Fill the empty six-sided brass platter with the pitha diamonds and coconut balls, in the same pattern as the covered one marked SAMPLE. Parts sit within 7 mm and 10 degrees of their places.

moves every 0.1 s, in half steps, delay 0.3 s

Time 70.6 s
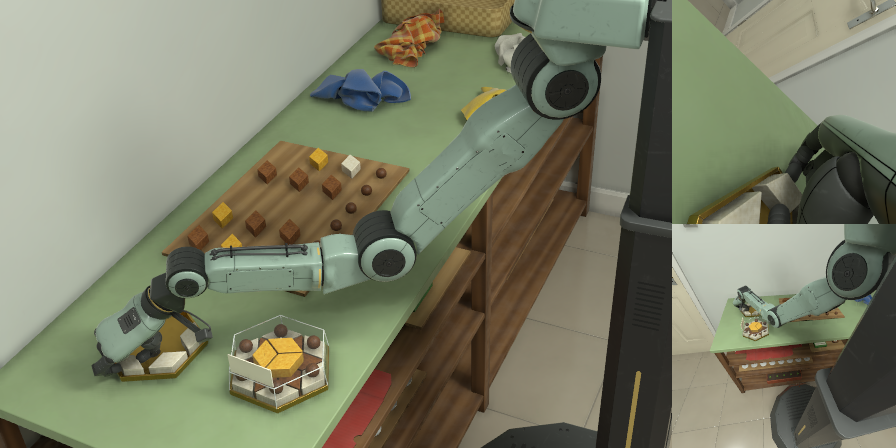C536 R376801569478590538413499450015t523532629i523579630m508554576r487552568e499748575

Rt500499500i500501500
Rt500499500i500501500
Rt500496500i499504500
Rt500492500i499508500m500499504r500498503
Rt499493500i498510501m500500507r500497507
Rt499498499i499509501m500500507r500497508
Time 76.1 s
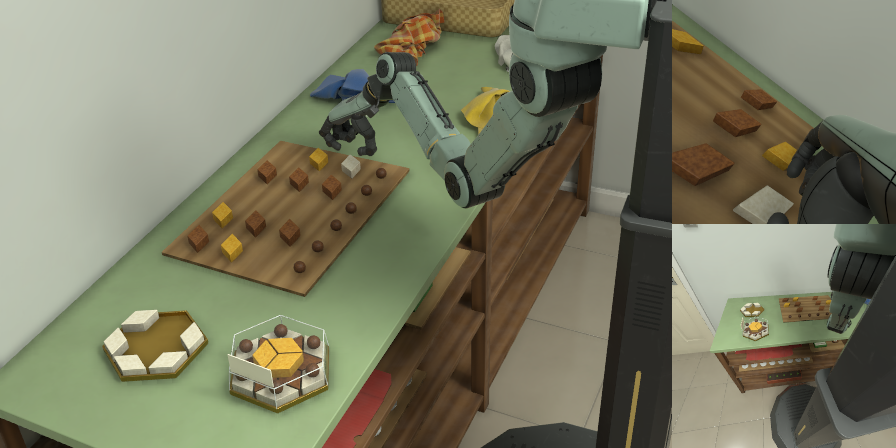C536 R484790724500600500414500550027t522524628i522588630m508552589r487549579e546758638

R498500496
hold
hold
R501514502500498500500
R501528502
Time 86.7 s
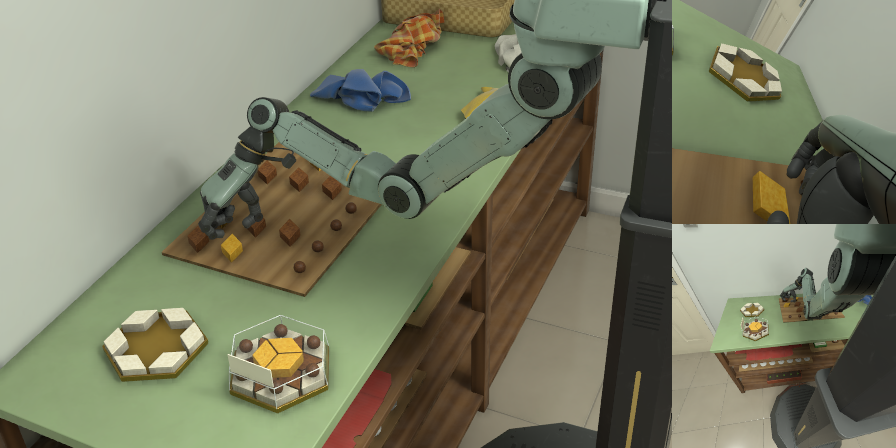C536 R422790655499600500414499449025t522525628i522587630m508552590r487548580e514749625

R512500527
R505498509
hold
hold
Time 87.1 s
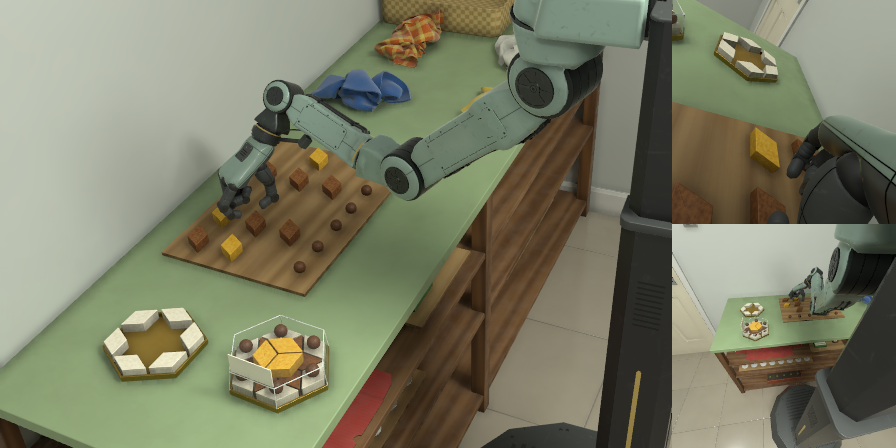C536 R429790670500600500414500448025t522525628i522587630m508552590r487548580e515745633

hold
hold
hold
hold
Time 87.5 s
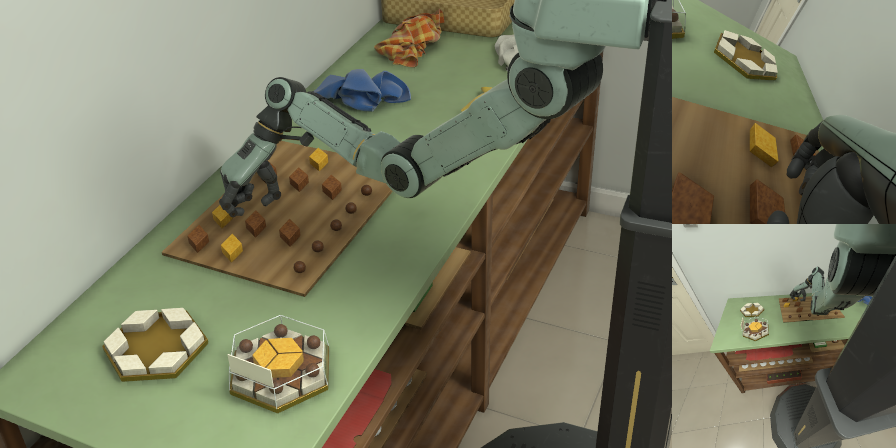C536 R430790671500600500414500448025t522525628i522587630m508552590r487548580e516745634

R498500496
hold
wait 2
R502516504
R503530505
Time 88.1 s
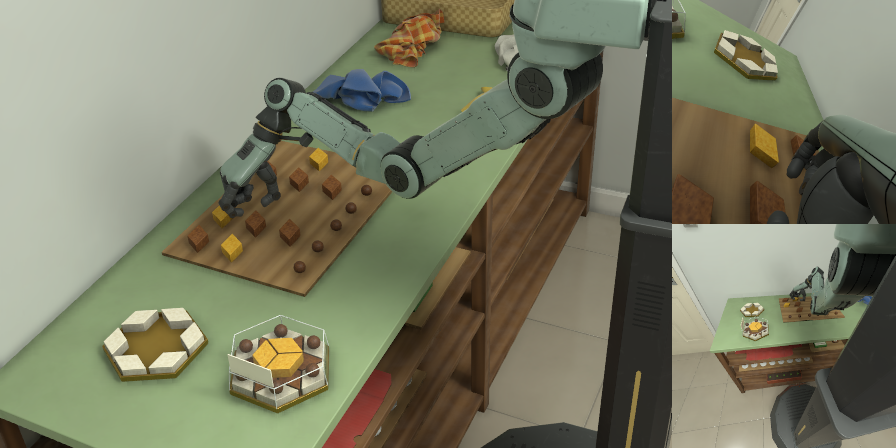C536 R430790671500600500414500448025t522525628i522587630m508552590r487548580e515745634

R502536504
R500532500
R500522500
R500512500
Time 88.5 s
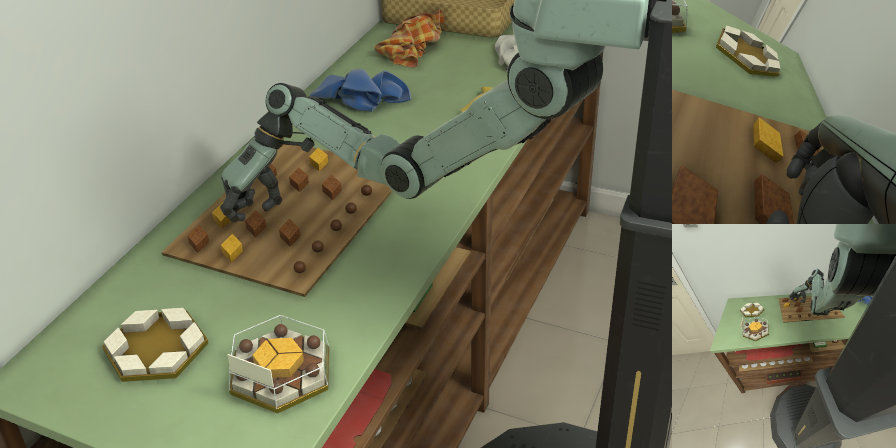C536 R430794671500600500414500448025t522525628i522587630m508552590r487548580e516745634

hold
hold
R500500500
hold
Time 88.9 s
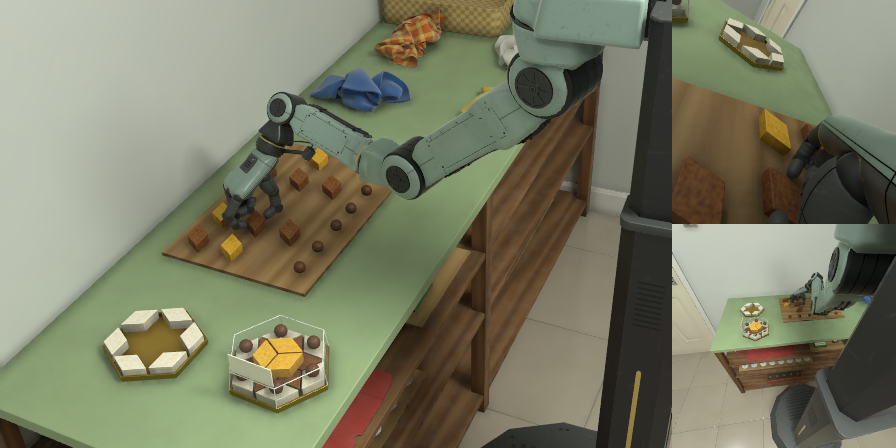C536 R430798671500600500414500448025t522525628i522587630m508552590r487548580e516746633

Rt500502500i500498500
Rt500505500i501495500
hold
Ri501495500
Rt500498500i500499500
Rt500501499i500498499m500500498r500500498
